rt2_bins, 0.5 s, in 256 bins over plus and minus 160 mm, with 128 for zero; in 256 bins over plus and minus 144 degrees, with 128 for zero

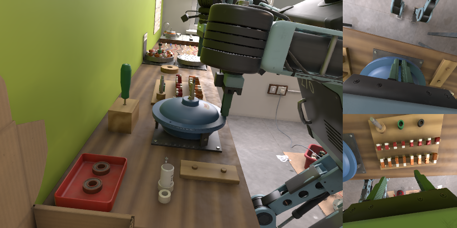R 399 -335 183, 0 0 -100, 16 -99 0, 75. L 335 -33 86, 0 -1 -100, -1 100 -1, 8. Base. Camera 484 689 387, 1 -91 -42, -99 -5 9

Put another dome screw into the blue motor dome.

0 128 128 128 128 128 128 82 127 127 126 128 128 128 255 128 128 128
